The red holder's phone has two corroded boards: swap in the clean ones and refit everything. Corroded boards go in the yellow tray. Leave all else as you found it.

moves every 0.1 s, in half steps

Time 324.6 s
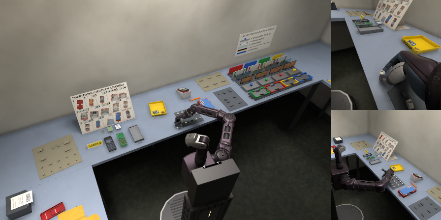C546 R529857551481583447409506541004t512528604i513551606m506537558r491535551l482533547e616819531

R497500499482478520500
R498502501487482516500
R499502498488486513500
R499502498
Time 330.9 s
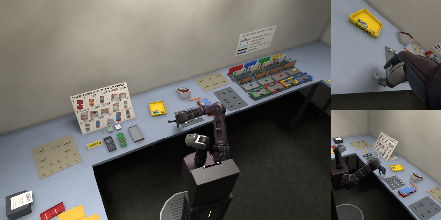C546 R528850550500600500504500600024t512515606i513565607m505537563r491533556l482533550e589777519

Rt501478499i501519499
Rt501486498i501515497
Rt500492498
hold
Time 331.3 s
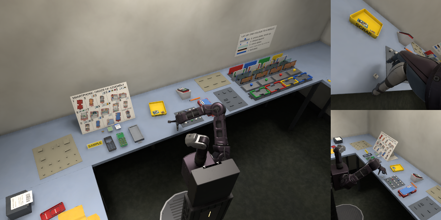C546 R528850550500600500504500600057t513492604i513587605m505537563r491533556l482533550e589777519

hold
Rt500507500i499492499
Rt500511496i500488493
Rt500512494i500488492
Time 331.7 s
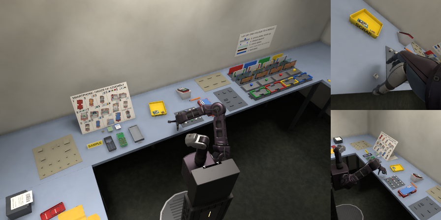C546 R528850550500600500504500600048t513497604i512579604m505537563r491533556l482533550e589777519

Rt500513487i501489487
Rt500512489i500490492
Rt501511492i501490495
Rt501509497i501491499
